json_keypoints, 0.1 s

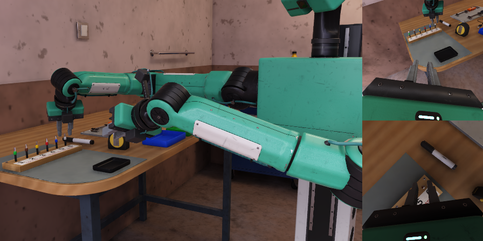R 409 -753 910, -23 -46 -86, -90 44 0, 22. L 556 -346 990, -8 -91 -41, -91 24 -34, 22. Camera 1104 266 1179, -79 -59 -19, -60 80 0
{"right": {"points": [436.1, -698.3, 1012.8, 427.8, -762.5, 909.6, 389.9, -743.9, 909.7]}, "left": {"points": [566.0, -237.0, 1039.7, 537.2, -340.8, 983.0, 574.9, -350.8, 997.1]}}

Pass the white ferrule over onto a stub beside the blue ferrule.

{"right": {"points": [436.0, -697.8, 1017.3, 427.7, -762.0, 914.1, 389.9, -743.3, 914.1]}, "left": {"points": [565.9, -237.2, 1039.7, 537.0, -341.1, 983.0, 574.8, -351.0, 997.2]}}
